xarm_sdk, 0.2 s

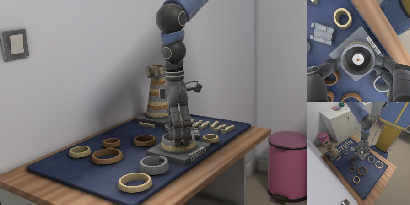R 639 -58 72, 0 0 -100, -71 71 0, 95, tips 0 -62 177, 15 56 178, -15 55 178. Base. Camera -23 945 515, 58 -77 -27, -81 -58 -7
arm.set_servo_cartesian([638.9, -58.2, 71.9, -179.9, -0.2, -134.9])
arm.set_gripper_position(528)
arm.move_thumb(0.0, -61.9, 176.6)
arm.move_index(15.2, 55.6, 178.2)
arm.move_middle(-15.2, 54.8, 178.0)
base.move(0.0, 0.0, 0.0)

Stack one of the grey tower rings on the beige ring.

arm.set_servo_cartesian([639.7, -57.9, 71.6, -179.9, -0.1, -134.8])
arm.set_gripper_position(446)
arm.move_thumb(0.0, -58.9, 176.6)
arm.move_index(15.2, 53.6, 178.2)
arm.move_middle(-15.2, 52.8, 178.0)
base.move(0.2, 0.2, 0.0)
